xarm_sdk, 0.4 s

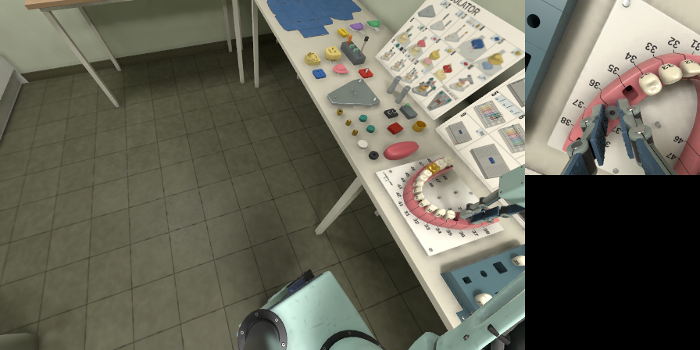R 527 80 71, 0 0 -100, -50 87 0, 16. Base. Camera -47 192 614, 24 43 -87, 87 -49 0
arm.set_servo_cartesian([526.6, 80.0, 71.0, -179.9, 0.2, -149.9])
arm.set_gripper_position(98)
base.move(0.0, 0.0, 0.0)

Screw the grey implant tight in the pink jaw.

arm.set_servo_cartesian([525.6, 80.5, 70.1, -179.9, 0.2, -149.9])
arm.set_gripper_position(191)
base.move(0.0, -0.2, 0.0)
